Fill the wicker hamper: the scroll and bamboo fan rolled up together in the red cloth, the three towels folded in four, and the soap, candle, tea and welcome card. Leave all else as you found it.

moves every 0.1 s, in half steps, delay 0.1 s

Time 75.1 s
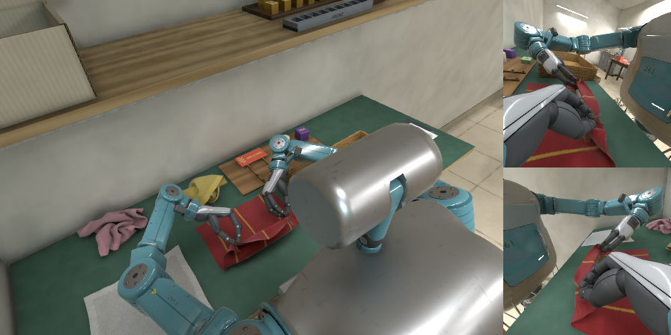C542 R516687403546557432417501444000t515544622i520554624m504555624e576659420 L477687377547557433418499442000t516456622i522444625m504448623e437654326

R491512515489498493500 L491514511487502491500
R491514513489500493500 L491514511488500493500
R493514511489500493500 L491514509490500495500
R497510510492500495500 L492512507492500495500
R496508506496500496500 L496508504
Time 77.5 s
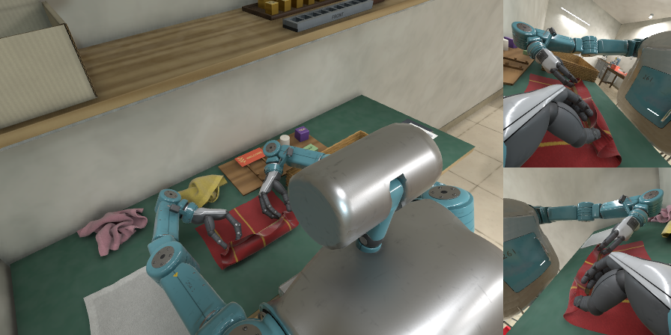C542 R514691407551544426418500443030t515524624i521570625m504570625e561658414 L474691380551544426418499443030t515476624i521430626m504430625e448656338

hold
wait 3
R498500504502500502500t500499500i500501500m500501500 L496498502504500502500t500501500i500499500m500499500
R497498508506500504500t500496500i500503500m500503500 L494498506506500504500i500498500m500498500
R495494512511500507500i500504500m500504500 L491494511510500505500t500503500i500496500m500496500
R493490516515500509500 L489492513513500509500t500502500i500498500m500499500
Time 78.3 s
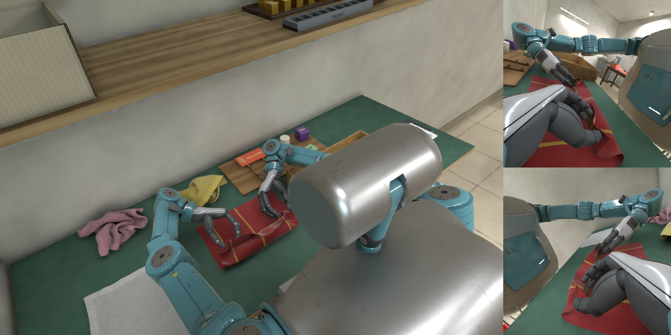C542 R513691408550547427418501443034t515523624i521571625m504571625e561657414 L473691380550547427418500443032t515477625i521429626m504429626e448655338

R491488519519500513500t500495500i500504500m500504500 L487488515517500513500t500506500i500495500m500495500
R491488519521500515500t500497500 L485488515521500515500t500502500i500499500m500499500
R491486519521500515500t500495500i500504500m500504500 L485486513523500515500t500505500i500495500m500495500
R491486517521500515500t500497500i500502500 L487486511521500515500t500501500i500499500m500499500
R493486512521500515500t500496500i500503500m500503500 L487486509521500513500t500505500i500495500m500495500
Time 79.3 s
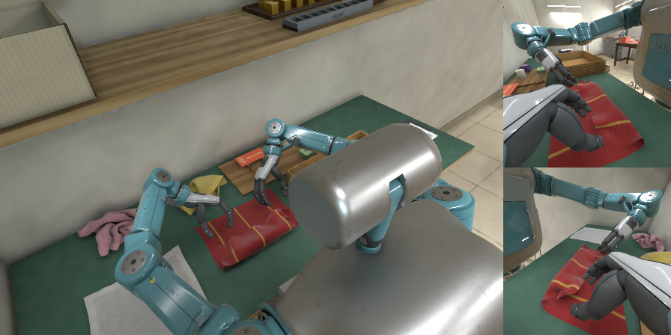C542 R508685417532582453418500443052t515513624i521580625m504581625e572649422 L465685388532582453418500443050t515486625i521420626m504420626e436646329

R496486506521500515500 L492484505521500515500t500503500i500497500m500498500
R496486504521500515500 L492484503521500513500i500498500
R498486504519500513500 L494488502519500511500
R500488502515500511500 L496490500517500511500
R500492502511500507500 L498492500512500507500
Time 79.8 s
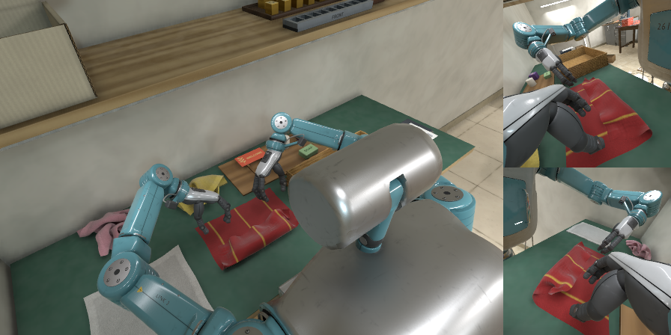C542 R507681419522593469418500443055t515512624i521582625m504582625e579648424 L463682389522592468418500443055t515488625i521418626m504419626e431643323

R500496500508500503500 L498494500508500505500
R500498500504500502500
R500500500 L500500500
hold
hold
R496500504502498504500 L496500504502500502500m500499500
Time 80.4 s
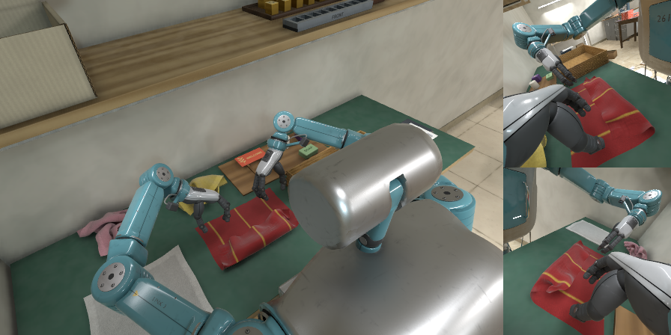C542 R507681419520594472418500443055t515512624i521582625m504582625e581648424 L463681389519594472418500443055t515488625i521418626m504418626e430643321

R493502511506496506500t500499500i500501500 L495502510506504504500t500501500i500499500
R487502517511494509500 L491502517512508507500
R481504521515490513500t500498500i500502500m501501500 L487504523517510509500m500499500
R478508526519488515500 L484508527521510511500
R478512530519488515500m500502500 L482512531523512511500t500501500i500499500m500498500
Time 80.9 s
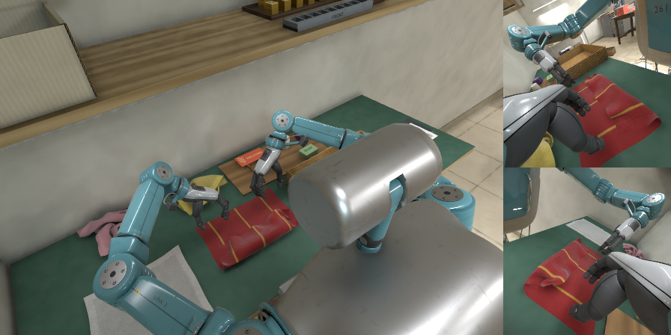C542 R504682423514597480421499439057t515511624i522583625m504582625e579647424 L461682392514597479415500447056t515489625i521417626m504418626e430642323

R480514527517490515500m500501500 L484514529521512511500
R482518525515490515500m500501500 L486518525519510509500
R483520521515492511500 L489520521517508509500
R487522517513492509500 L491522517512506507500
R491522511509494507500 L493522511508504505500
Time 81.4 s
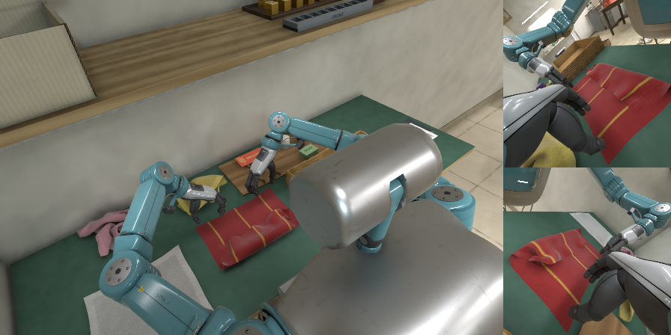C542 R498686431502600497427499431059t515510624i522584625m504584625e576648423 L456687401503600497410501456058t515490625i521416626m504416626e432644325

R495524508 L495524508506502502500e500504500
R496526504502500502500 L498526504504502502500
R500530500e504508500 L498528500
R502530500 L500530498
R500526500 L500528500
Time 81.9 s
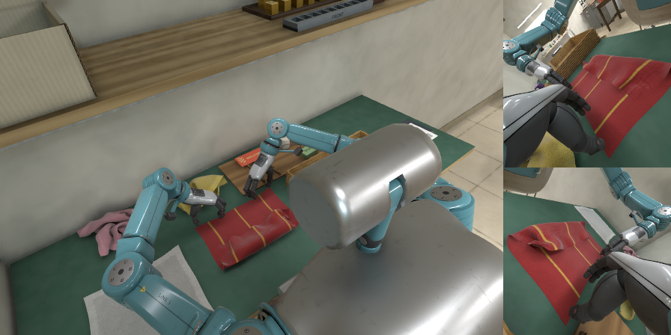C542 R497693432499600499429499430059t515510624i522584625m504584625e576651423 L455693402501600500409501458058t515490625i521416626m504416626e433647324

R500520500 L500522502
R500514500 L500514500
Lt500501500
Rt501499500
Lm500499500
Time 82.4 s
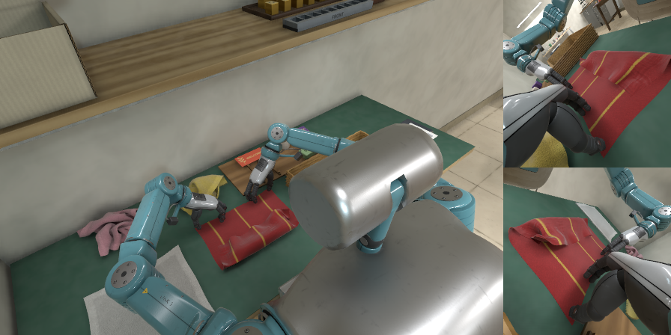C542 R497697432499600500429499430059t515510624i522584625m504584625e575652422 L455697402500600501409501458059t515490625i521416626m504416625e433648325

hold
Rt501501500i500499500 Lt500499500i500501500m500501500
Rm500499500 L500508500t501496500i500503500m500502500
R498506500t501503500i500498500m500497500 Lt501490499i500506499m500504499
R498506498t501506500i499497500m500499500 L502508500t501486499i500509499m500505499
R498506498t501511500i499494500m500497500 L502508502t501486498i500508499m500506499
R498506498t501516499i499491500m500496500 L504508502t501485499i500507500m500505500
R496506498t501516499m500496500 L506508502t501486499i500506500m500505500
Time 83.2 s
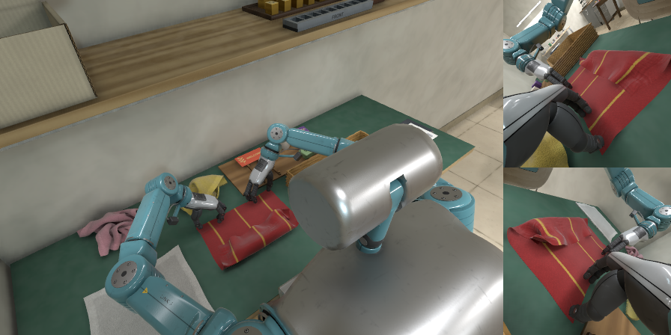C542 R496696432499600500429500430055t515512624i521581625m504582625e575652422 L455697402500600501409500458045t515484624i521425625m504422624e433648325

R496508496t501514498i500492499m500496499 L506508502t500491499m500504500
Rt501512499i500492499m500495500 Lt500495499m500503500
R498508498t500508499i500493499m500495500 L504508502t500499500i500501500m500501500
Ri500493499m500496500 Lt500504501i500497501m500499501
R498506498t500504500m500497500 L502506500t500507501i500495501m500498501
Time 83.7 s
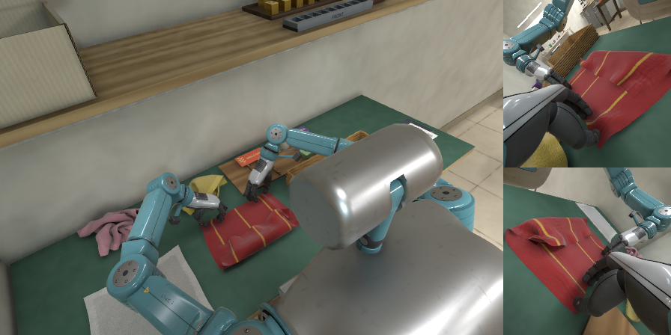C542 R496697431499600500429499430033t516525623i521572625m504575625e575652422 L456697403501600501409501458032t515475623i521430625m504427624e434648325

R496506496t500503500i500498500 L502506500t500505501i500496501m500500501
Rt500501500i500501500 L504508502t500506501i500495501
R496506496t500499500i500502501 Lt500502501i500498501m500501501
R496508496t500497501i500503501m500500501 L502508502t500502501
R496508496i500501501m500499501 L502508502t500499500i500500501m500502500
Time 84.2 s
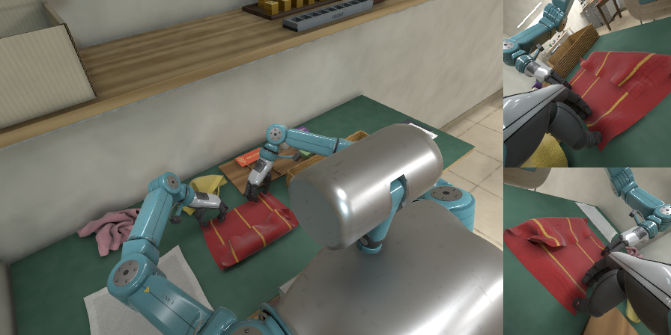C542 R495696431499600500429500430033t516523624i521570625m504572625e575652422 L457697403501600501409501458035t515478624i521429625m504428625e434648326

R496508496t500504500i500499500 L504508502t500495499i500503499
R496508496t500511498i500495499m500498499 Lt500490498i500506499m500504499
Rt500516497i500492499m500497499 L504508502t501486497i500508498m500504499
R496508496m500497499 L504508502
R494508494t501513497i500496499m500497499 Lt501492499i500506499m500503500
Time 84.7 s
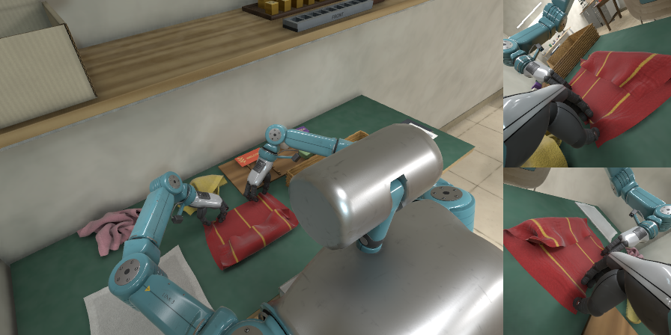C542 R495697430500600500429500430022t515529623i521564624m505569624e574652422 L459697404501600501409501458018t516467622i521435624m504433624e434649326

R494506494t501510498i500496499m500496500 L500506500t500495499i500505499m500503499
Rm500497500 L500506500i500506499
R498504496 L500506500t500497499i500505499m500504499
R498504496t500503499i500498500m500498500 L500506500
Rt500503499i500498500m500498500 L500506500t500498500i500504499
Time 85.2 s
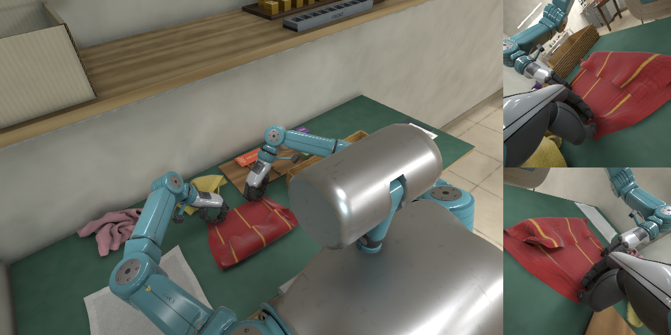C542 R494697429499600500429499430008t516539621i521559623m505564623e574653421 L459697404501600501409501458009t516462621i521439624m504437623e434649326

R498504498 L500506500t500498500i500504499
R498504498t500502500i500499500m500499500 L502504500t500498500m500501500
R498504496t500502500i500499500m500499500 L502504500t500497500i499504500m500502501
R496502496t500503500 L502504500
Ri500499500m500499500 L502504500i500504499
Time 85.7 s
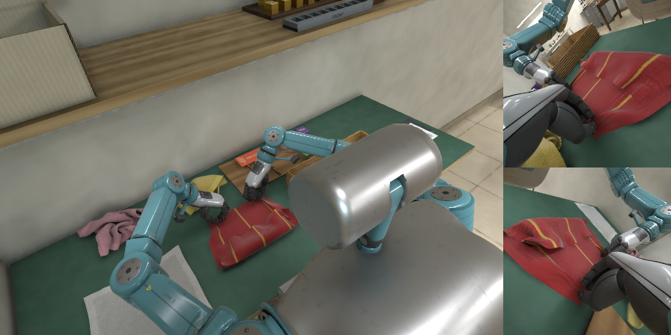C542 R493697429499600500429499430004t516540621i521557623m505562623e573653421 L460697404501600501409501458004t516460621i521442624m504439624e435649327

R496504496i500498500m500498501 L502506502t501496499i500504499m500502500
Rt500503499m500498500 Li500504499
R496504496t500504499i500497500 L502504502m500502500
Rt500505499m500498500 L502506502i500504499
R496504496 L504506502
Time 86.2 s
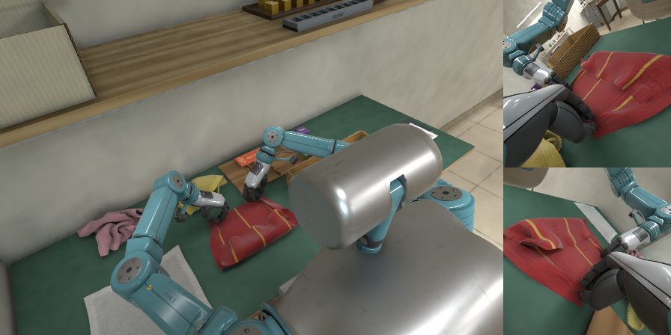C542 R493697428499600500429499430003t516540622i521556624m505560624e573653421 L460697405501600501409501458003t516461622i521444624m504441624e435649327

Ri500497499 Lt500495499m500502500
R496504496t500506498m500498500 L504506502
Rt500507498i500496499 L506506502i500504499
R496504496 L506506502t500493498
L504506502m500502499
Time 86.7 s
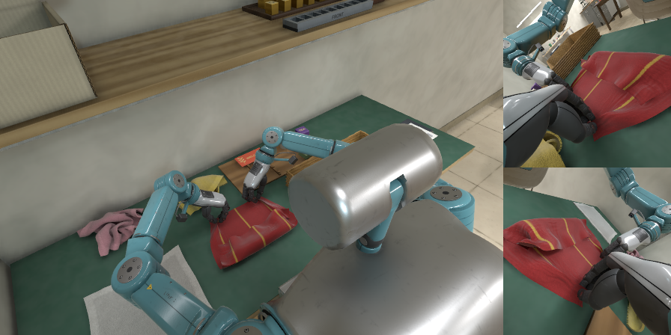C542 R492697428499600500428499430002t516540622i521556624m505558624e572653421 L461697405500600501409501458002t516461622i521445624m504442624e435649327

Li499504499
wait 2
R500500498500500500500t501514495i499491497m500496499 L502500500t502486495i500508497m501504499
R500494496502500500500t502519492i499488495m500494497 L502494498500498502500t502481492i499511495m501506497
R502486496504502502500t502519492i499487495 L502486496502496504500t502481492
R504478494506504504500t502520492m500494498 L504478494504496504500i499511495m500506498
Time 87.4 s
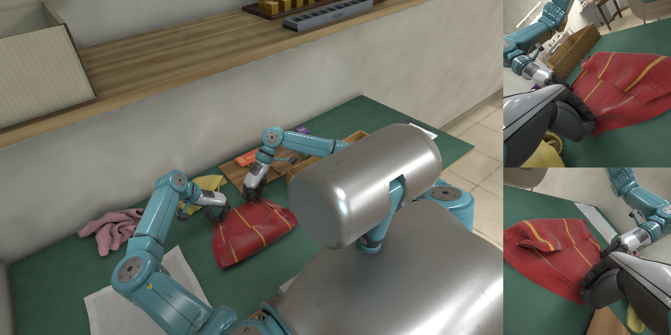C542 R492696427499600500429500430000t516541622i521555624m504557624e573652421 L461696405500600501409500458000t516459622i521446624m505444624e435648327

R507474491508506505500m500494498 L505474490506494506500i500512495
R509476487508506505500t502520491i499486494 L507476488508494505500t503483493
R513478481508508505500t502520491i499485494m500493497 L511478483510494505500i500513495m500505498
R515482477508508505500 L515480479510492505500t503483493e478486467
R518484473509508507500 L516482475510492505500i499514494m500505498
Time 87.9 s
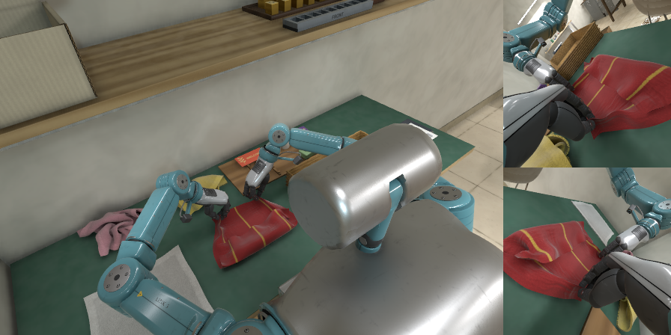C542 R494690425495600508425502434000t516542623i521556625m504557624e580651423 L463690402495600507412499453000t515456621i521446624m504446623e430646321

R520486471509508507500t502521490m501493497e545494507 L518486471510492505500i498515494m500506498
R520490473507506508500 L520492473508494503500t503483493
R516494475506504506500 L518494475508494503500
R513498479504504504500 L513496481506496502500t503482492
R509498485502504504500 L509498485504498502500i501516493m501506497
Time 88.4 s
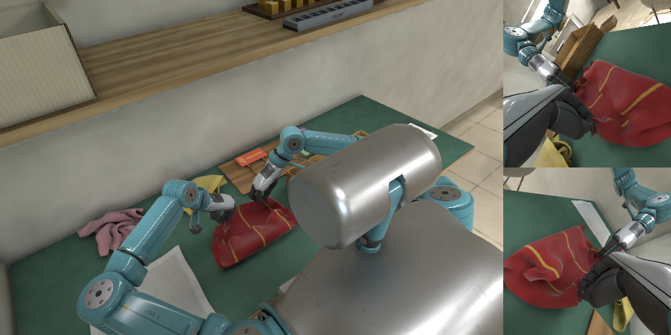C542 R499687417489598516421501439000t516541623i521555625m505557624e592651425 L468687395489598516415499447000t514455622i519446625m504447624e425644311

R506500494
L502502498i499516493
Li495514494
Lt503484492
hold
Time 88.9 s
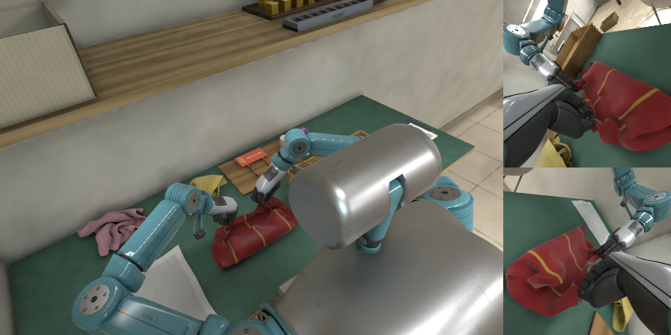C542 R500687416488598517420501441000t516541623i521555625m505557624e593651425 L469687394488598517416499446000t514453621i523449624m504449623e425644310

R500494500502500500500 L500494500500498500500m500505498e504504498
R500480500e495504486 L500478500e512512497
R500462498e490504477 L502462498e522510497
R502454498e488492475 L500454498i497514493e526504498
R500452500e488482477 L500452500t504483492e528496500
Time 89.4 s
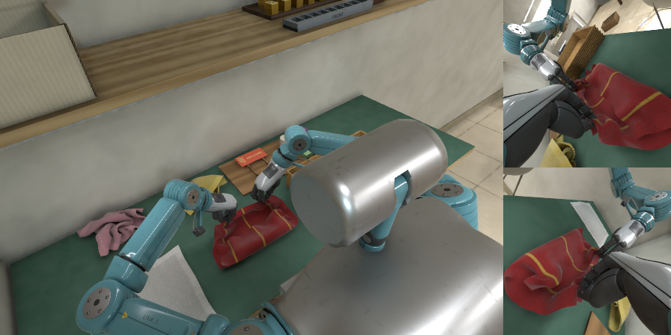C542 R500681416488598518420501440000t516541623i521555625m505557624e592650421 L469681394488598517416499446000t514453621i523449625m504449623e428646310

R500462502e490484477 L500462502e528496500
R498478502e491492479 L498478502e526502500
R500496500e493506486 L498496500e518512501
Le508512501
L500502502
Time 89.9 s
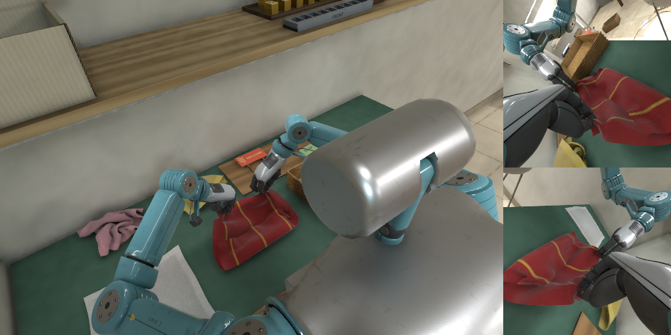C542 R500674416488598518420501441000t516541623i521555625m505557624e590649416 L469675394488598517416499446000t513453621i522448625m504449623e434647310

hold
R500498500
hold
hold
R502496496 L502496496
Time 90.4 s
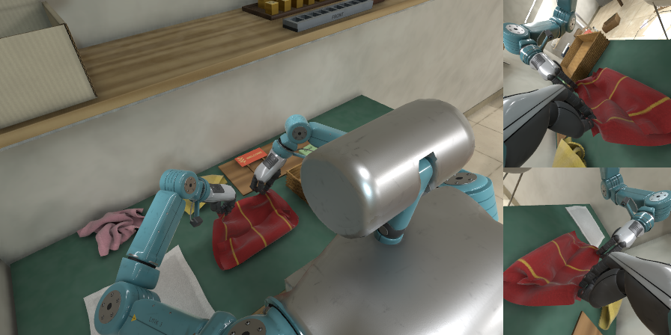C542 R500674416488598518420501441000t516541623i521555625m505557624e590649417 L469674394488598517416499446000t513453621i522448625m504449623e434647310

R505492492502498500500 L505492492502502502500
R511490485502498502500 L509490485
R515488479502498502500 L513488479504502502500
R518488475504498502500 L518486475504504504500
R520488471506496502500 L520486471504504504500
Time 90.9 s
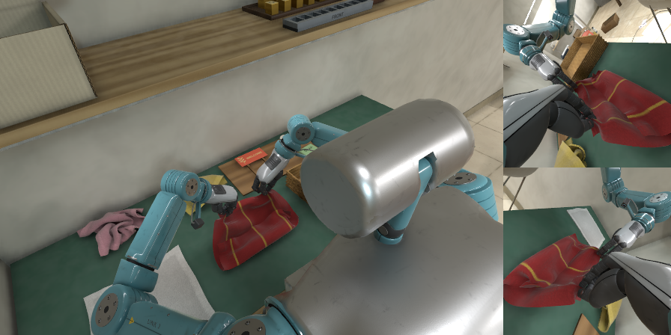C542 R502672413487597519420501440000t516541623i521555625m505557624e593649417 L471672391487597519415499447000t513452621i522448625m504449623e432647307

R522490470506496504500 L520490469504502504500
R522492470504498504500 L520492469506502504500
R522496468504498504500 L520496469506502504500
R522500468506498504500 L522500468504502504500
R522504467506500504500 L522504468504500504500
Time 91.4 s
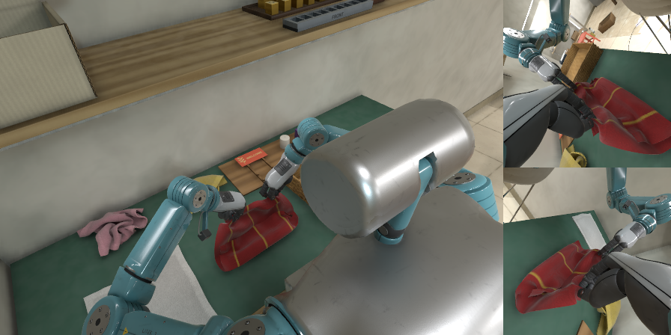C542 R507670406484596524422502438000t516541623i521555625m505557624e598650417 L476670383484596524414498449000t513452621i522448625m504449623e431647303

R522508467504500504500 L522508468506500504500
R522512467504500504500 L522512467506500504500
R520514469506500504500 L522516468506500504500
R520516471506500504500 L520516471506500504500
R518518473506500504500 L518518473504500504500
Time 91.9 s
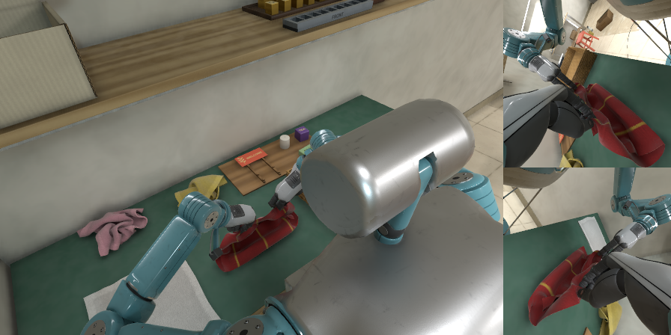C542 R514673396480593530422503438000t516541623i521555625m505557624e605653414 L482673374480593530414498449000t513452621i522448625m504449623e430650295

R516520475504500504500 L516520475504500504500
R517524477504500504500 L515524477504500504500
R515528479504500502500 L515528477504500504500
R513530479504500502500 L515530479506500504500
R511530481504500504500 L513530483504500504500
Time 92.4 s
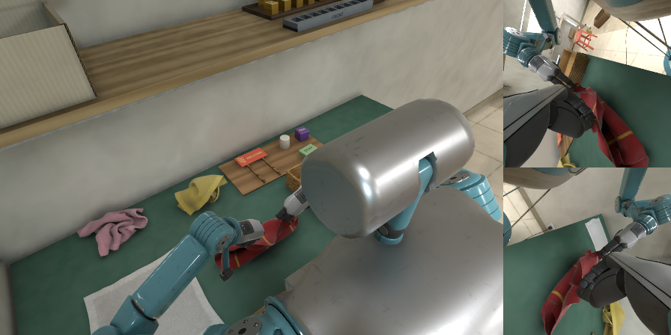C542 R518678391477591533421503438000t516541623i521555625m505557624e610656412 L486678369477591533414497449000t513452621i522448625m504449623e431653291

R511526485 L509526485502500502500
R507520491502500502500 L505520492502500502500
R504514494 L504514494
hold
L500502500
